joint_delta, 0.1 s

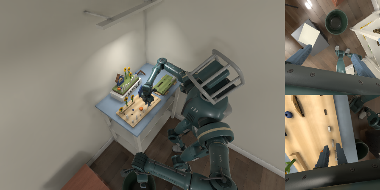R joints 91 60 -99 121 -94 83 17, 384 -236 89, 0 0 -100, -69 72 0, 20. L joints -38 129 38 96 119 -81 28, 460 341 239, 0 0 -100, 0 -100 0, 110. Torso joints 411. Base. Camera 427 508 1060, 0 -66 -75, -100 7 -6

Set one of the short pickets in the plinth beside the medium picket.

R513492476495499483503500 L504502496499504500498500 T499 B500500500
